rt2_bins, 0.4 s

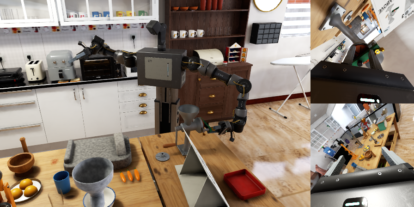R 408 -540 554, 95 -24 -21, -31 -86 -41, 110. L 395 447 151, 57 -82 0, 47 33 82, 40. Base. Camera 1742 550 926, -86 -31 -41, -33 94 -1

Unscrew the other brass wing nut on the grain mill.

0 128 128 128 128 128 128 0 136 134 145 140 111 127 163 128 128 128
